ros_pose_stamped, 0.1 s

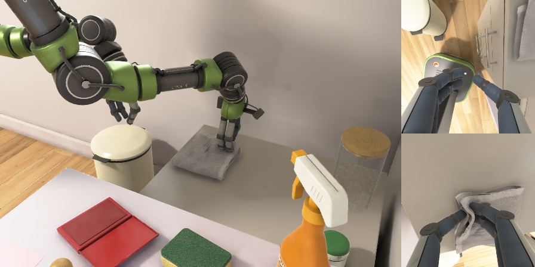R 575 -273 38, -15 -8 -99, -86 -48 17, 3, tips 0 -10 143, 12 10 145, -12 10 145. L 356 -90 113, 0 0 -100, 24 -97 0, 16, tips 0 17 146, 12 -16 147, -12 -16 146. Camera 21 -938 639, 47 69 -55, 82 -57 0
right_pose: {position: {x: 0.5750, y: -0.2730, z: 0.0379}, orientation: {x: 0.858, y: -0.507, z: -0.046, w: 0.071}}
right_gripper: {position: 0.0027}
right_thumb: {thumb_x: 0.0000, thumb_y: -0.0098, thumb_z: 0.1433}
right_index: {index_x: 0.0115, index_y: 0.0103, index_z: 0.1453}
right_middle: {middle_x: -0.0115, middle_y: 0.0098, middle_z: 0.1455}
left_pose: {position: {x: 0.3556, y: -0.0895, z: 0.1128}, orientation: {x: -0.993, y: -0.120, z: -0.002, w: 0.000}}
left_gripper: {position: 0.0164}
left_thumb: {thumb_x: 0.0000, thumb_y: 0.0171, thumb_z: 0.1457}
left_index: {index_x: 0.0115, index_y: -0.0163, index_z: 0.1468}
left_middle: {middle_x: -0.0115, middle_y: -0.0164, middle_z: 0.1464}

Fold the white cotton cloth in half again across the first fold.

right_pose: {position: {x: 0.5719, y: -0.2805, z: 0.0520}, orientation: {x: 0.858, y: -0.507, z: -0.046, w: 0.071}}
right_gripper: {position: 0.0000}
right_thumb: {thumb_x: 0.0000, thumb_y: -0.0019, thumb_z: 0.1401}
right_index: {index_x: 0.0115, index_y: 0.0035, index_z: 0.1428}
right_middle: {middle_x: -0.0115, middle_y: 0.0032, middle_z: 0.1432}
left_pose: {position: {x: 0.3555, y: -0.0896, z: 0.1128}, orientation: {x: -0.993, y: -0.120, z: -0.002, w: 0.000}}
left_gripper: {position: 0.0167}
left_thumb: {thumb_x: 0.0000, thumb_y: 0.0173, thumb_z: 0.1458}
left_index: {index_x: 0.0115, index_y: -0.0159, index_z: 0.1467}
left_middle: {middle_x: -0.0115, middle_y: -0.0165, middle_z: 0.1463}
